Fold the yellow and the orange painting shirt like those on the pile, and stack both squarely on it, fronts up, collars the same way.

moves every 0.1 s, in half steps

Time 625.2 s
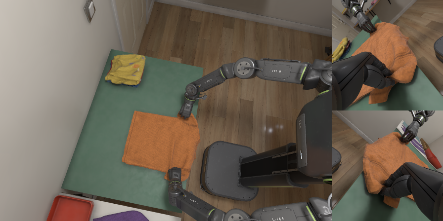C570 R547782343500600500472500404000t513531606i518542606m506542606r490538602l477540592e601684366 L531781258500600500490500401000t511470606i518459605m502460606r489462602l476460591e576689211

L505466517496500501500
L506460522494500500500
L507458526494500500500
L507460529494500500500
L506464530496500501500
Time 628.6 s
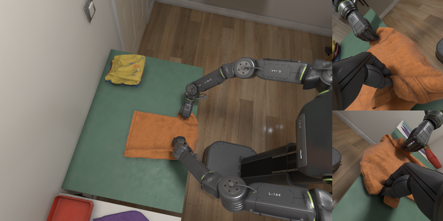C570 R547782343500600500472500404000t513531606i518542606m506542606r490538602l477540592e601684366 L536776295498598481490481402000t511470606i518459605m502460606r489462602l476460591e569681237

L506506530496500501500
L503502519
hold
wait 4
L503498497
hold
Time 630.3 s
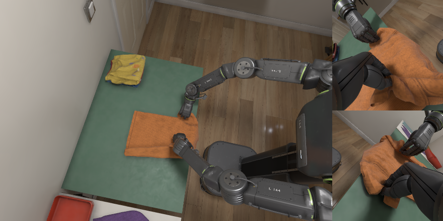C570 R547782343500600500472500404000t513531606i518542606m506542606r490538602l477540592e601684366 L537777299498598480490480403003t511470604i517455606m503453606r489454603l475451593e571682242

L505494509t502518500i501480499m501486499
L505494509503500500500t500511500m501492499r501492499
L505496509t500504500i500495499m501496499r501495499l501497499
L505496509i500499500
L505496512503500500500t500499500r500498500
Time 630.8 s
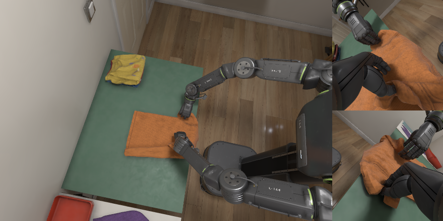C570 R547782343500600500472500404000t513531606i518542606m506542606r490538602l477540592e601684366 L537776301498598481490481402037t513486604i517436605m504437605r490437602l477434592e571682243

L505494512
L504494510
L505494509
hold
hold
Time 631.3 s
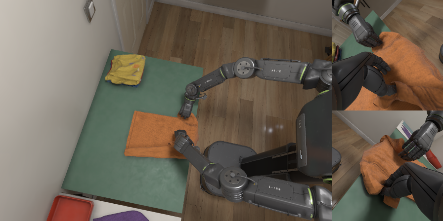C570 R547782343500600500472500404000t513531606i518542606m506542606r490538602l477540592e601684366 L538776304498598482490482402036t513485604i518436606m504437605r490436602l477434592e571682244

hold
hold
L503492500503500500500
L503486500506500500500
L501474501508498500500
L503466503510498499500
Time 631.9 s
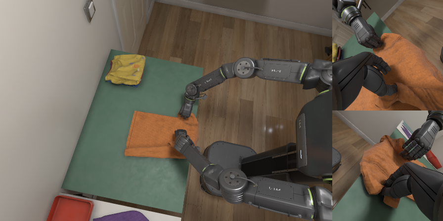C570 R547782343500600500472500404000t513531606i518542606m506542606r490538602l477540592e601684366 L538774304498599485490485402036t513485604i518436606m504437605r490436602l477434592e570681242

L503458503511498498500
L501454499511498498500
L493446487513496499500
L487440468513494499500
L474432442513490499500
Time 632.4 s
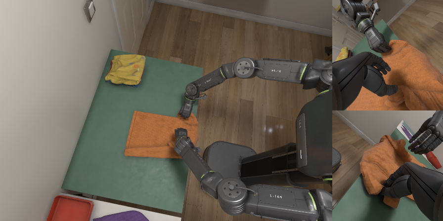C570 R547782343500600500472500404000t513531606i518542606m506542606r490538602l477540592e601684366 L537764303499600493492493401036t513485604i518436606m504437605r490436602l477434592e566674233

L464428422511488498500
L456432407510486499500
L453440405507486499500
L450454404504486499500
L448466404501486499500
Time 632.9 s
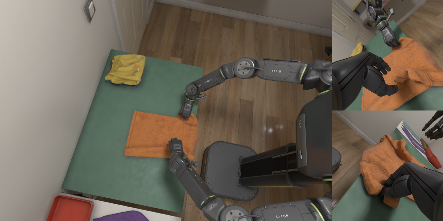C570 R547782343500600500472500404000t513531606i518542606m506542606r490538602l477540592e601684366 L528751285500600500502500400036t513485604i518436606m504437605r490436602l477434592e564666213

L441474403500486500500
L438478400500486500500
L438482402500486500500
L442484410500486500500
L454488429500490500500
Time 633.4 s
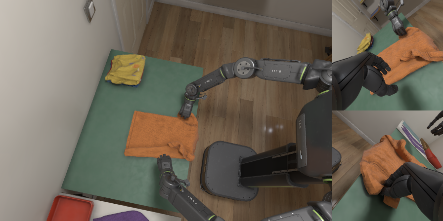C570 R547782343500600500472500404000t513531606i518542606m506542606r490538602l477540592e601684366 L514746265500600501512501401036t513485604i518436606m504437605r490436602l477434592e567666203

L467492449500492500500
L483494472
L493498487499498501500
L500498497
hold
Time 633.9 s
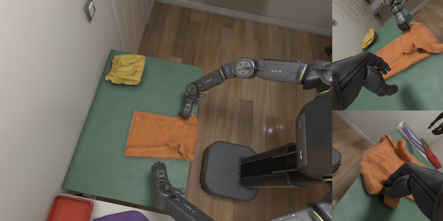C570 R547782343500600500472500404000t513531606i518542606m506542606r490538602l477540592e601684366 L510746258500600500516500401036t513485604i518436606m504437605r490436602l477434592e567666202

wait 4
L503498503
hold
hold
hold
R503494494
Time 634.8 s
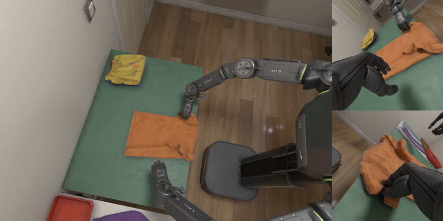C570 R547782343500600500472500404000t513531606i518542606m506542606r490538602l477540592e601684366 L510745258500600500515500401036t513485604i518436606m504437605r490436602l477434592e567666202

R502486490
R501472483503500500500
R500462479504500499500
R497452473504500499500
R499452469504500499500
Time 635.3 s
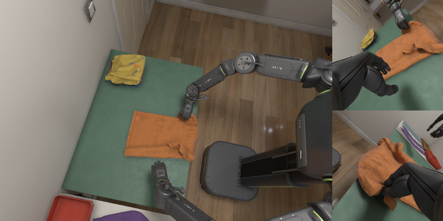C570 R547777339501600502472502404000t513531606i518542606m506542606r490538602l477540592e599678369 L510746258500600500515500401036t513485604i518436606m504437605r490436602l477434592e567666202

R499454466504500499500
R497458464504500499500e483464502
R497466462504500499500e485474495
R496472460504500499500e486482491
R495476456504498499500e482484481
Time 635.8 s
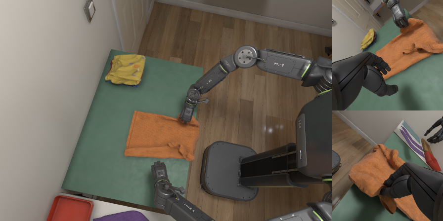C570 R546769332502600505472506404000t513531606i518542606m506542606r490538602l477540592e596669370 L510746258500600500515500401036t513485604i518436606m504437605r490436602l477434592e567666202

R495480453504498499500
R495482450504500499500
R495484450504500499500
R494486449504500499500e482494468
R494490449
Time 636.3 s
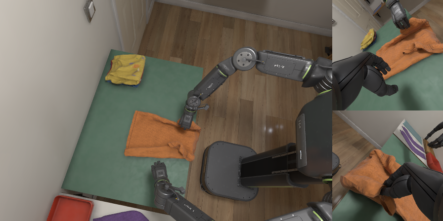C570 R544766322503600509473509404000t513531606i518542606m506542606r490538602l477540592e591665365 L510746258500600500515500401036t513485604i518436606m504437605r490436602l477434592e567666202

R494498449504500499500
R492504447504500499500
R491512446504500499500e485520448
R491518443504500499500e491530446
R493522442506500500500e494540446
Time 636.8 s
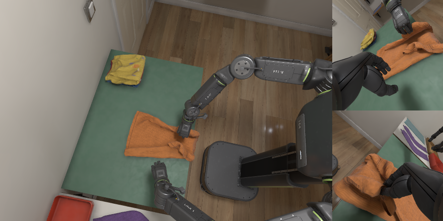C570 R542767310504599512473512405000t513531606i518542606m506542606r490538602l477540592e588668355 L510746258500600500515500401036t513485604i518436606m504437605r490436602l477434592e567666202

R491524443506500500500e498540442
R494526449506500500500e501542445
R493524454504500499500e505542446
R496518466e506536459
R500512476503500500500e507528469
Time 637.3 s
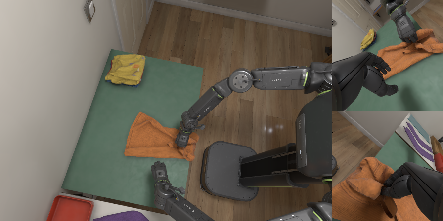C570 R540773300505599515473516405000t513531606i518542606m506542606r490538602l477540592e588675345 L510746258500600500515500401036t513485604i518436606m504437605r490436602l477434592e567666202

R502506487e505518482
hold
R503500500
hold
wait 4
R504498504
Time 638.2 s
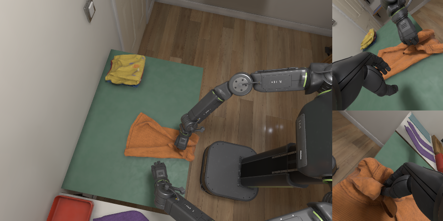C570 R539774298505599516473517405000t513531606i518542606m506542606r490538602l477540592e588677343 L510746258500600500515500401036t513485604i518436606m504437605r490436602l477434592e567666202

hold
hold
hold
hold
Rt502525489i499487494m498493496r499502500l499502500
R504498502497500500500t501509495i500500499m498503498r499510501l497511501
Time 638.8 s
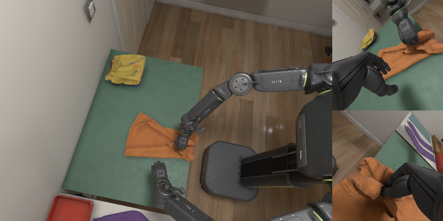C570 R539774298505599516473517405000t512531606i516543606m505541606r489539602l477541592e589677343 L510746258500600500515500401036t513485604i518436606m504437605r490436602l477434592e567666202

R504498502496500501500t500492499i501514501m499517500r498523502l498520501e507514507
Rt501485499i502518500m499520500r500519500l500520500e509516510
R503498500494500503500t500481500i501517500m499517500
R503498500t500489500i500510499r501507498l501507499
R503500500494500503500t500496500l501504499
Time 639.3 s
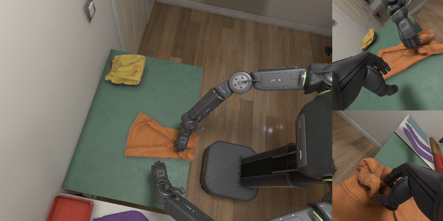C570 R539774298504599513473514405034t512515604i518562605m503562605r489561602l476563592e590679345 L510746258500600500515500401036t513485604i518436606m504437605r490436602l477434592e567666202

hold
R503498500496500501500
R503498500496500501500
hold
hold
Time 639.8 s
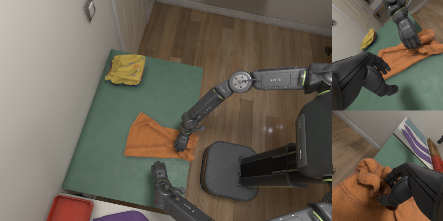C570 R539774298503599510473511404035t513516605i517563605m503563605r489563602l477565591e591680346 L510746258500600500515500401036t513485604i518436606m504437605r490436602l477434592e567666202

R504498502
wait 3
R503488503499500501500 L501492504
R503476503496502501500 L500486508
R501460507 L498476513
R501446507494502503500 L497468514
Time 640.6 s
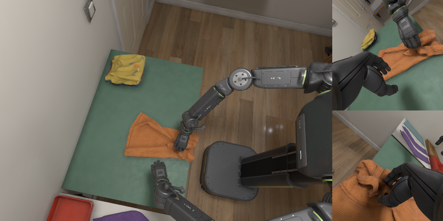C570 R539771298503600509472509404035t513516605i517563605m503563605r489563602l477565591e590678349 L509744259500600500515500401036t513485604i518436606m504437605r490436602l477434592e567665203

R501438510494502503500 L494464514
R500434511493502501500 L495462513
R496434520493504501500 L497466508
R493436528493504501500 L497468506
R488434543493506501500 L497468503
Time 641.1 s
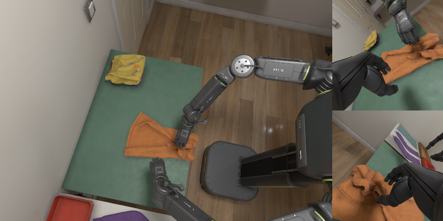C570 R538758301501600504470504405035t513516605i517563605m503563605r489563602l477565591e589668358 L507737261500600500515500401036t513485604i518436606m504437605r490436602l477434592e566661203

R483432556494508503500 L497468503503500500500
R478428571494512503500 L499468501
R475428582496512501500 L499468501503500500500
R471426592494514500500 L500470503503500500500
R469426596496514501500 L499470501
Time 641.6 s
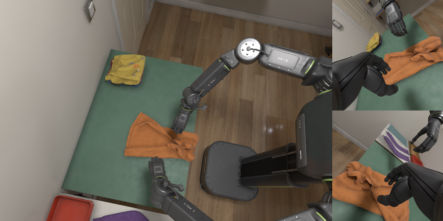C570 R533743316500600500462500407035t513516605i517563605m503563605r489563602l477565591e593659371 L506731262500600502515502401036t513485604i518436606m504437605r490436602l477434592e566658201

R469430599494514503500 L499472501504500502500
R469432599494514503500 L500472500
R470438598496514501500 L500476500
R472442591497514503500 L500478500503500500500
R475450580499512501500 L500480500
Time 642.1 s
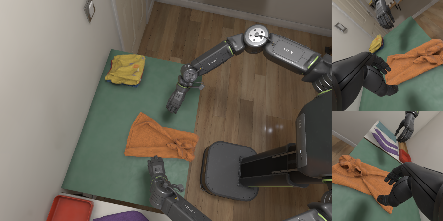C570 R526729336498600496453496412035t513516605i517563605m503563605r489563602l477565591e599654381 L506725262499600504515504401036t513485604i518436606m504437605r490436602l477434592e566656200

R480458567499510501500 L500482500503500500500
R485468549499506501500 L501486499
R490478534499504501500
R496488520 L503494500
R500494508500502500500
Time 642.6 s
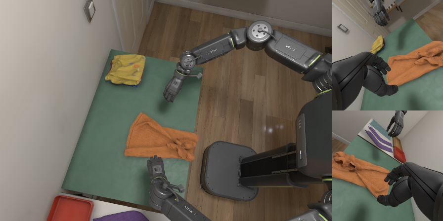C570 R522723347497600495449495414035t513516605i517563605m503563605r489563602l477565591e601653383 L505723262499600505515505401036t513485604i518436606m504437605r490436602l477434592e566655199

L503498500
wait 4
R503498497
hold
hold
R503500497
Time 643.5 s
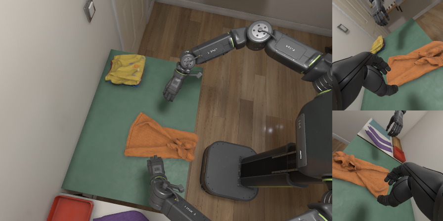C570 R522723347497600495448495415035t513516605i517563605m503563605r489563602l477565591e601652383 L505723262499600505515505401036t513485604i518436606m504437605r490436602l477434592e566655199

hold
hold
R503498500
B502500500
B508500500
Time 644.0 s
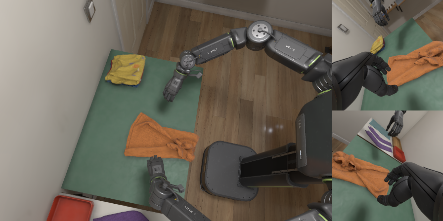C570 R522723347497600495448495415035t513516605i517563605m503563605r489563602l477565591e601653383 L505723262499600505515505401036t513485604i518436606m504437605r490436602l477434592e566655199

B516500500
B525500500
B533501501
B540501501
B544501501
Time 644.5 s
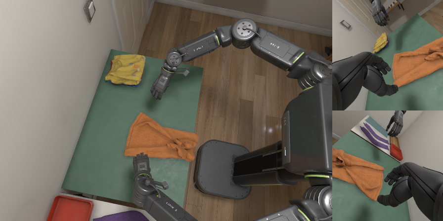C570 R505723350497600495449495414035t513516605i517563605m503563605r489563602l477565591e586653385 L488723265499600505516505401036t513485604i518436606m504437605r490436602l477434592e552655202

B547500500
B548500500
B548501501
B547501501
B544500500
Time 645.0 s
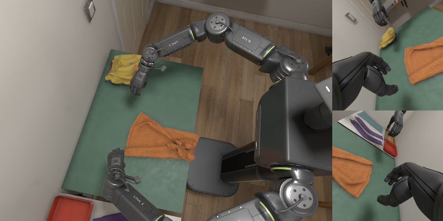C570 R480723354497600495449495414035t513516605i517563605m503563605r489563602l477565591e561653390 L463723269499600505516505401036t513485604i518436606m504437605r490436602l477434592e527655206

B539500500
B532501501
B525501501
B517500500
B508500500
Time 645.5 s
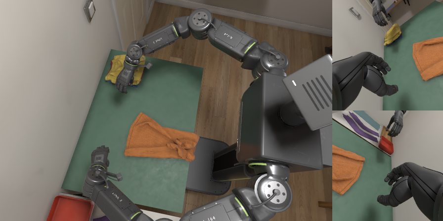C570 R465723357498600495449495414035t513516605i517563605m503563605r489563602l477565591e545652393 L449723271499600505516505401036t513485604i518436606m504437605r490436602l477434592e511655208

hold
hold
hold
hold
hold
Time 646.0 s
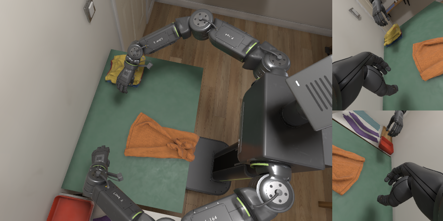C570 R466723356497600495449495414035t513516605i517563605m503563605r489563602l477565591e544653393 L450723271499600505516505401036t513485604i518436606m504437605r490436602l477434592e511655209

hold
hold
hold
hold
hold
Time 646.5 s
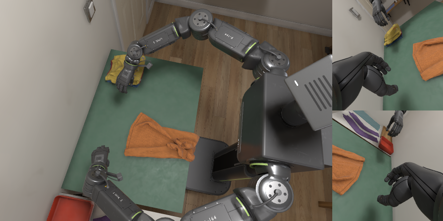C570 R466723357497600495449495414035t513516605i517563605m503563605r489563602l477565591e544652393 L450723271499600505516505401036t513485604i518436606m504437605r490436602l477434592e511655209

hold
R503500500 L503500500
R503506500e496512496 L503506500e497512506
R504520499e496526496 L504520499e497524506
R504536499e496542496 L503536500e497542506
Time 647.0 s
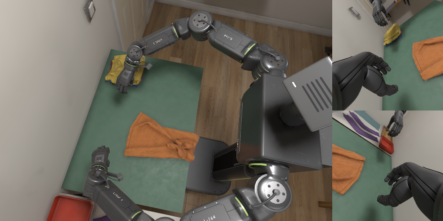C570 R466725357497600495449495414035t513516605i517563605m503563605r489563602l477565591e544654393 L450725271499600505516505401036t513485604i518436606m504437605r490436602l477434592e511656209

R503550500e496556496 L503550500e498556507
R503562500e496564493 L503562500e498564507
R501564499e495564491 L503564500e497564508
R501562499e496564493 L503562500e498562507
R503560500e495564494 L503558500e498562507
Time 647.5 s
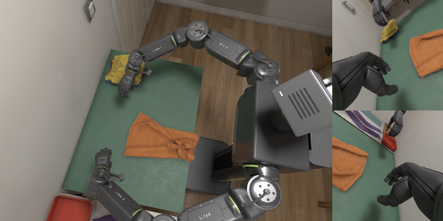C570 R466739357497600495449495414035t513516605i517563605m503563605r489563602l477565591e544666392 L449738271499600505516505401036t513485604i518436606m504437605r490436602l477434592e511668209

R503556500e496562496 L503554500e498562507
R503552500e497560497 L503552500e498558507
R504552499e496558496 L503554500e498558507
R504552499e496556496 L503552500e498556507
R503548500e496554496 L503548500e498554504
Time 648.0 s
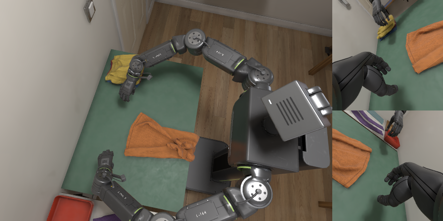C570 R466750357497600495449495414035t513516605i517563605m503563605r489563602l477565591e544678392 L449750271499600505516505401036t513485604i518436606m504437605r490436602l477434592e511680210

R503550500e496556496 L503550500e498554504
R503550500e497558497 L503550500e498556504
R503548500e497556497 L503546500e498556504
R501536499e499546499 L503534500e499546501
L503520500
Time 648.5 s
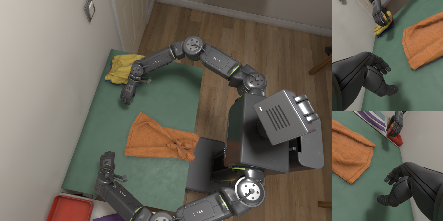C570 R466760357497600495449495414035t513516605i517563605m503563605r489563602l477565591e544689393 L449760271499600505516505401036t513485604i518436606m504437605r490436602l477434592e511691209

hold
R503500500
hold
hold
hold
hold
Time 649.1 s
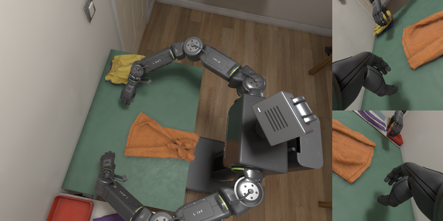C570 R466761357497600495449495414035t513516605i517563605m503563605r489563602l477565591e544690393 L449760271499600505516505401036t513485604i518436606m504437605r490436602l477434592e510692209

R509506492 L511506506t500496500i500504500m500504500r500504500l500504500
R516514485 L519514515499502501500t500494499i500504499m500501500
R529526473501500499500 L533526530497504500500t500498500i500502500m500501500r500502500l500502500
R538538462504500499500 L542536543497506500500t500496500i500503500m500501500r500501500l500501500
R546548452504500499500 L553546555496508498500t501489498i500506499m500503499r500501500
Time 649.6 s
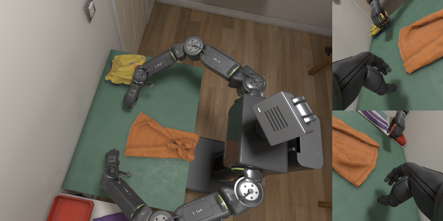C570 R470766352498600497449496414035t513516605i517563605m503563605r489563602l477565591e545690394 L455765277499600504514504401028t513480604i517440605m504439605r490439602l477438592e510693210

R550554448504500499500 L558552558494510500500t500498500i500501500m500501500
R550554448503500497500 L560552559494510500500t500503500m500501500
R547550451503500497500 L556548555497508500500t499506501
R539540459503500497500 L545538546497506500500
R530528470 L534528531
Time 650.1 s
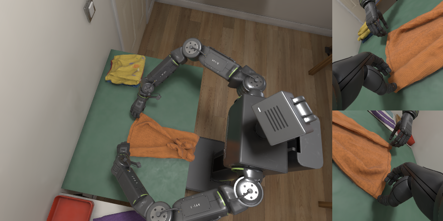C570 R479776342500600499449499414035t513516605i517563605m503563605r489563602l477565591e544691392 L465776288500600500508500400027t513480604i518441605m504441605r490440602l477438592e509696215

R518514484 L519516518
R509506492
L506500503
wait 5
L501500499
hold
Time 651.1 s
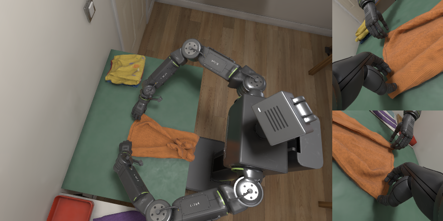C570 R481778341500600500449500414035t513516605i517563605m503563605r489563602l477565591e544691392 L467777290500600500507500400027t513480604i518441605m504441605r490440602l477438592e508697217

hold
hold
R503504500 L503504500
R504510499 L504510502
R503520497 L504518504
R503524497 L503524506
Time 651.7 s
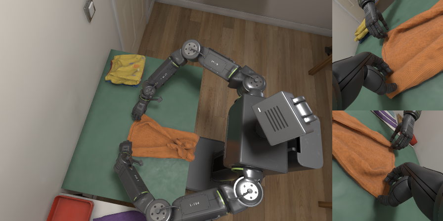C570 R481779341500600500449500414035t513516605i517563605m503563605r489563602l477565591e543692391 L467779290500600500507500400027t513480604i518441605m504441605r490440602l477438592e508698218

R503524497 L503524506
R503520497 L504522504
R503512497
Lt500501500
hold
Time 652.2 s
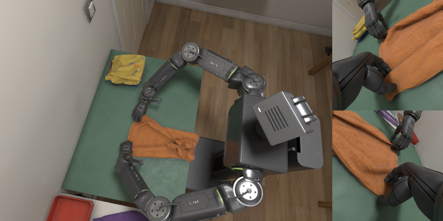C570 R481783340500600499449499414034t513516605i517562605m503562605r489563602l477565591e543695391 L467782291500600500507500400027t512481604i518441605m504441605r490440602l477438592e509700219

Rm500500501
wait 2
Rt500506500i500496500m500496500r500495500l500494500 Lt501496500i500505500m500504500r500505500l500505500
R501502499m500495500
Ri500496500l500494500 Li500505500m500504500r500505500l500505500
R501502499t500505500i500496500m500496500r500495500l500495500 L501500499t500496500i500505500m499504500r500505500l500505500
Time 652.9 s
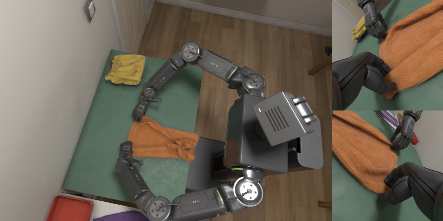C570 R481783340500600499449499414024t513521605i517559605m503558605r489558602l477558591e543695390 L467783291500600500507500400020t512478604i517446605m504445605r490445602l477443592e509701219

R501502499t500504500i500496500m500496500r500495500l500495500 Lt500496500i500505500m499504500r500505500l500505500
R500502497t500504500i500496500m500496500l500495500 L503502497t500496500i500505500m500504500r500505500l500505500
Rt500504500i500496500m500496500r500495500l500495500 L503502497t500496500i500506500m500504500r500505500l500505500
R500504497t500505500i500496500m500496500r500495500l500495500 Lt500495500i500506500m500504500r500505500l500505500
Rt500505500i500496500m500496500r500495500l500495500 L501500499t500495500i500506500m500504500r500505500l500505500
